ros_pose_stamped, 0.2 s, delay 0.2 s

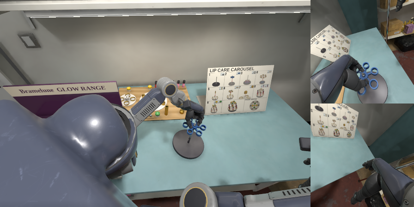R 479 -116 275, 0 0 -100, 100 0 0, 96, tips 15 -12 123, 21 106 124, 4 106 125, -13 107 122, -28 104 102. L 449 224 180, -10 -32 -94, -94 34 -1, 13, tips 15 -27 125, 16 -65 125, 7 -45 62, -10 -43 56, -22 -42 51. Base. Head 51 46. Camera 84 64 685, 44 54 -72, 77 -63 0
right_pose: {position: {x: 0.4794, y: -0.1164, z: 0.2753}, orientation: {x: 0.707, y: 0.707, z: -0.002, w: 0.000}}
right_gripper: {position: 0.0960}
right_thumb: {thumb_x: 0.0149, thumb_y: -0.0120, thumb_z: 0.1231}
right_index: {index_x: 0.0211, index_y: 0.1056, index_z: 0.1242}
right_middle: {middle_x: 0.0039, middle_y: 0.1063, middle_z: 0.1253}
right_ring: {ring_x: -0.0126, ring_y: 0.1067, ring_z: 0.1216}
right_little: {little_x: -0.0282, little_y: 0.1043, little_z: 0.1022}
left_pose: {position: {x: 0.4495, y: 0.2241, z: 0.1796}, orientation: {x: 0.565, y: -0.807, z: 0.103, w: 0.136}}
left_gripper: {position: 0.0126}
left_thumb: {thumb_x: 0.0152, thumb_y: -0.0272, thumb_z: 0.1246}
left_index: {index_x: 0.0155, index_y: -0.0648, index_z: 0.1254}
left_middle: {middle_x: 0.0066, middle_y: -0.0447, middle_z: 0.0624}
left_ring: {ring_x: -0.0104, ring_y: -0.0425, ring_z: 0.0557}
left_little: {little_x: -0.0220, little_y: -0.0419, little_z: 0.0509}
base: {forward: 0.0000, left: 0.0000, turn_left: 0.000}
head: {pan: 0.883, tilt: 0.797}

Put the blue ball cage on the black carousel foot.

right_pose: {position: {x: 0.4795, y: -0.1163, z: 0.2753}, orientation: {x: 0.707, y: 0.707, z: -0.001, w: 0.000}}
left_pose: {position: {x: 0.4493, y: 0.2242, z: 0.1076}, orientation: {x: 0.565, y: -0.807, z: 0.103, w: 0.135}}
left_gripper: {position: 0.0000}
left_thumb: {thumb_x: 0.0162, thumb_y: -0.0417, thumb_z: 0.1210}
left_index: {index_x: 0.0170, index_y: -0.0523, index_z: 0.1220}
left_ring: {ring_x: -0.0101, ring_y: -0.0424, ring_z: 0.0556}
left_little: {little_x: -0.0215, little_y: -0.0414, little_z: 0.0513}
base: {forward: 0.0000, left: -0.0001, turn_left: 0.000}
